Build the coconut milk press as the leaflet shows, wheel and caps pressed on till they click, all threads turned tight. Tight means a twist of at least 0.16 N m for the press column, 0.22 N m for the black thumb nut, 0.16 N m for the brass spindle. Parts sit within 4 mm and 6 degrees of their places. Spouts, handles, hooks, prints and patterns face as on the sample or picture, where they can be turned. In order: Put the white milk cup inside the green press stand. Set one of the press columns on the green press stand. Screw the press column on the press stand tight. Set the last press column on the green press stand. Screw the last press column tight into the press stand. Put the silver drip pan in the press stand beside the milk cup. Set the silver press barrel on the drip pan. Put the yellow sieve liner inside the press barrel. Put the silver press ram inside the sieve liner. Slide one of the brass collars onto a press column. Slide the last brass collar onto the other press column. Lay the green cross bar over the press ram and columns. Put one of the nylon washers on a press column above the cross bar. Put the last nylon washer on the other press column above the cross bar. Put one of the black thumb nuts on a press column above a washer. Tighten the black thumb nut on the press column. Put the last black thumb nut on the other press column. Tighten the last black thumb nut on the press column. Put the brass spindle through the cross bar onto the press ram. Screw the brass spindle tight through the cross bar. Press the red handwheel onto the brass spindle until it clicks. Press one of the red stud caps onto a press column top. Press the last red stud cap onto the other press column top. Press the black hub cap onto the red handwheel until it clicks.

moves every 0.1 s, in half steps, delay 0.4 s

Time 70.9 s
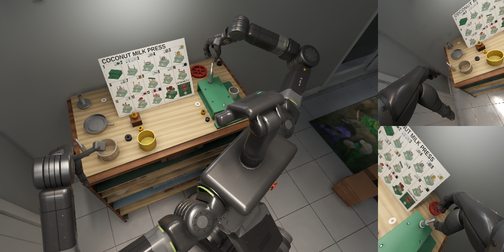C556 R524680469499600499433500574027t515526624i524568625m506568625r490540566l479539560e610656438 L414662319499600499560500420096t515512623i521394624m504394625r487393622l472396602e432662236

B517543501
B512531501
B507517501
hold
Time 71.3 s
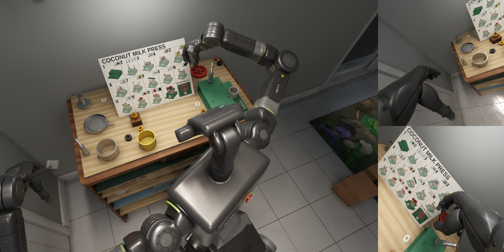C556 R501679458500600500432500573027t515526624i524568625m506568625r490540566l479539560e592656430 L391664308500600500560500420096t515512623i521394624m504394625r487393622l472396602e415662228

hold
hold
hold
hold
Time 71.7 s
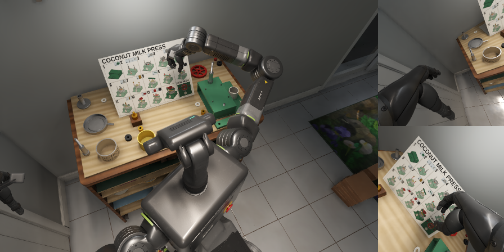C556 R486679452501600500432500573027t515526624i524568625m506568625r490540566l479539560e578657423 L376664301500600500561500420096t515512623i521394624m504394625r487393622l472396602e401662221

hold
hold
hold
hold
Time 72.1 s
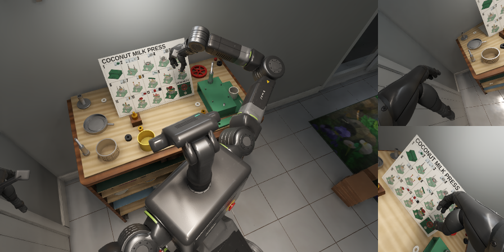C556 R489680453500600500432500573027t515526624i524568625m506568625r490540566l479539560e578657423 L379663303499600499560500420096t515512623i521394624m504394625r487393622l472396602e402662221

R492500493t500497500i499503500m500503500
R478502482
R455506466
R437510453i500501500
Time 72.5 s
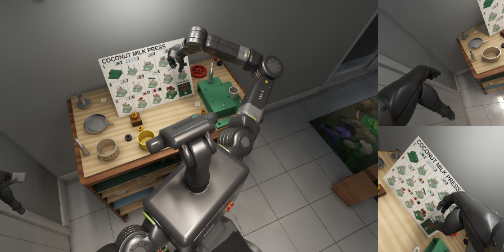C556 R487679452500600500432500573027t515526624i524568625m506568625r490540566l479539560e578657423 L378663302500600500560500420096t515512623i521394624m504394625r487393622l472396602e401662221

R424512440
R416512433e427460512
R411514430e418458509
R413514431e413462506
